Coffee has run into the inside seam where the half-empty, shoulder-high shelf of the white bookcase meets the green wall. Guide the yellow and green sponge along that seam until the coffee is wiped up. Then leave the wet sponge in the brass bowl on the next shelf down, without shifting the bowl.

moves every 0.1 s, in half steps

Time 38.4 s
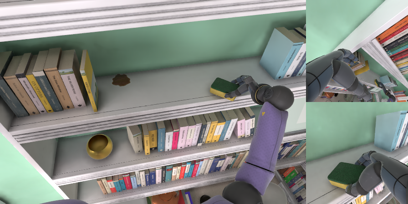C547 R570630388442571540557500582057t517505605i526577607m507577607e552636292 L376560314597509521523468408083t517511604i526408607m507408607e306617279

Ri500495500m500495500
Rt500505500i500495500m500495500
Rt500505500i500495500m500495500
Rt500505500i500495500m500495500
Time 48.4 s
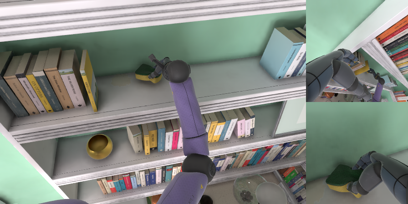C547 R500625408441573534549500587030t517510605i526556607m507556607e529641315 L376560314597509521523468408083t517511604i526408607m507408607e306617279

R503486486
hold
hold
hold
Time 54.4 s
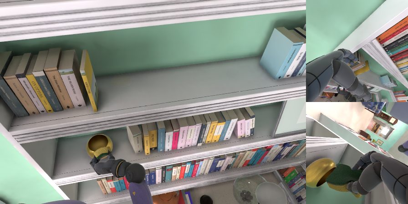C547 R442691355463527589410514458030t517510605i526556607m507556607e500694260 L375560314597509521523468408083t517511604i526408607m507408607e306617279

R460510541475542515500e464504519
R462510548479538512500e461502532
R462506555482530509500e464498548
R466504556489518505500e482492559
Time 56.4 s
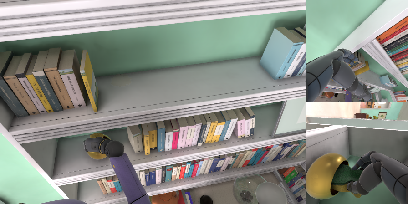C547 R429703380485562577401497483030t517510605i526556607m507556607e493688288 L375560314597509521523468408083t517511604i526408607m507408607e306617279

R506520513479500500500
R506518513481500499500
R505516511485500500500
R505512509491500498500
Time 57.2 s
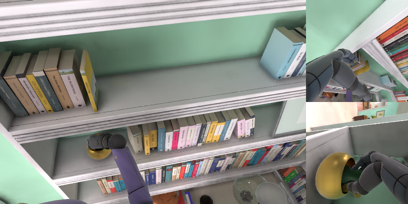C547 R431709383485572568401495484030t517510605i526556607m507556607e491685294 L375560314597509521523468408083t517511604i526408607m507408607e306617279

R501498498
hold
hold
R500498500
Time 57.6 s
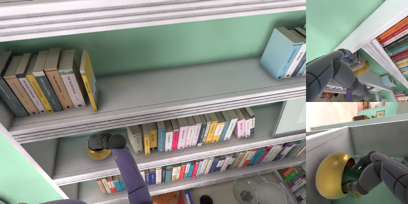C547 R431709383485572568401495484030t517510605i526556607m507556607e491685294 L375560314597509521523468408083t517511604i526408607m507408607e306617279

hold
hold
hold
Rt500509500i500496499m500498500
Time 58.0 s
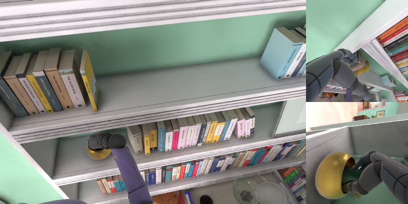C547 R431709383485572568401495484030t517510605i526556607m507556607e491685294 L375560314597509521523468408083t517511604i526408607m507408607e306617279

Rt500501501i500508501m500509501
Rt500492500i500520500m500521500
Rt500490500i500522499
Rt499491500i500518498m500517498
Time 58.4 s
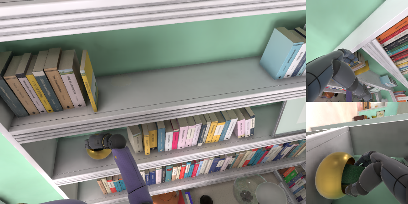C547 R431709383485572568401495484060t517501606i526577607m507577607e491685294 L375560314597509521523468408083t517511604i526408607m507408607e306617279

Rt499494500i500509499m500512498
Rt500498499i500503499m500504499
Rt500501500i500499500m500499500
R502492493504498501500
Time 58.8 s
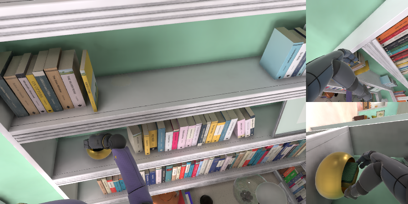C547 R431709383485572568401495484069t516498606i526582606m507582606e491685294 L375560314597509521523468408083t517511604i526408607m507408607e306617279

R504478486511498503500
R515472473514500504500t500499500i500501500m500501500
R529476456513502502500
R545484439513500502500t500496500i500505500m500505500
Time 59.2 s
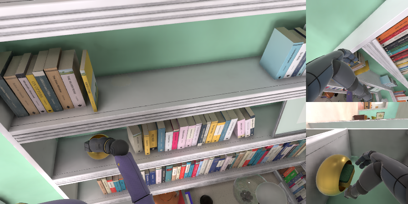C547 R435704377484565575402495483070t516497606i526583606m507583606e496688288 L375560314597509521523468408083t517511604i526408607m507408607e306617279

R558490425514500504500i500504500m500504500
R564494419514500504500t501495499i500506500m500506500
R563494422511500503500
R557496430511500501500t500496499i500504500m500504500
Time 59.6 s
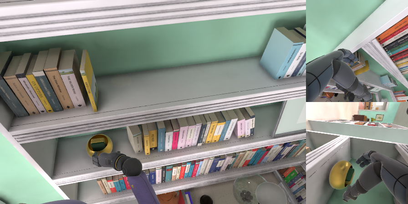C547 R448703361482557580402494482081t517492605i526589606m507589606e509691270 L375560313597509521523468408083t517511604i526408607m507408607e306617279

R545496441509500502500t500497499
R535498455507500502500t500497499i500502500m500502500
R525498470504500501500
R513498482i500501500m500501500
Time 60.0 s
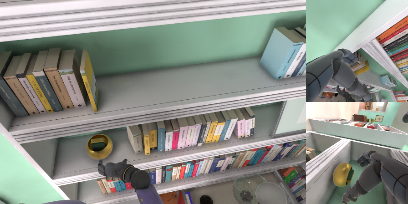C547 R454703352482553583402494482083t517489604i526591606m507591606e517689258 L375560314597509521523468408083t517511604i526408607m507408607e306617279

R506496492
hold
hold
hold
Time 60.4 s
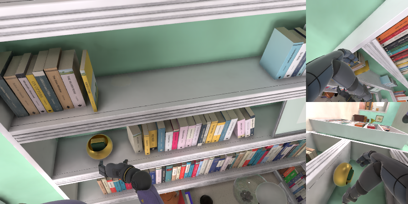C547 R455702352482553583402494482083t517489604i526592606m507592606e518689257 L375560314597509521523468408083t517511604i526408607m507408607e306617279

R501498496
hold
hold
hold
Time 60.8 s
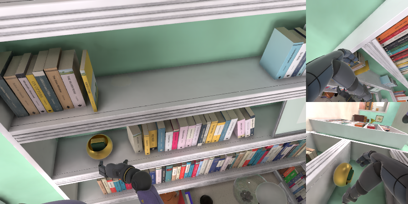C547 R455702352482553583402494482083t517489604i526592606m507592606e518689257 L375560314597509521523468408083t517511604i526408607m507408607e306617279

hold
R499498498
hold
hold
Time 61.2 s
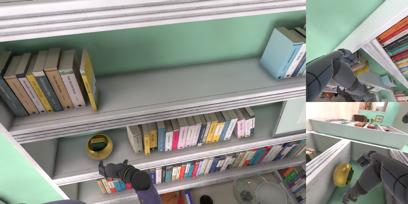C547 R455702352482553583402494482083t517489604i526592606m507592606e518689257 L375560314597509521523468408083t517511604i526408607m507408607e306617279

hold
hold
hold
hold
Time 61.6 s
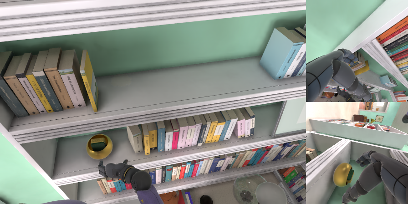C547 R455702352482553583402494482083t517489604i526592606m507592606e518689257 L375560314597509521523468408083t517511604i526408607m507408607e306617279

hold
hold
hold
hold
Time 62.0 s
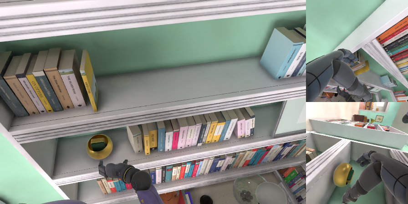C547 R455702352482553583402494482083t517489604i526592606m507592606e518689257 L375560314597509521523468408083t517511604i526408607m507408607e306617279

hold
hold
hold
hold
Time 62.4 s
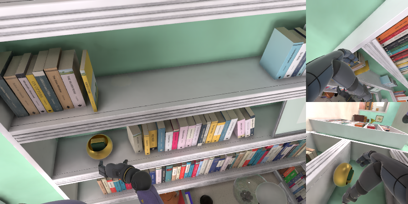C547 R455702352482553583402494482083t517489604i526592606m507592606e518689257 L375560314597509521523468408083t517511604i526408607m507408607e306617279

done
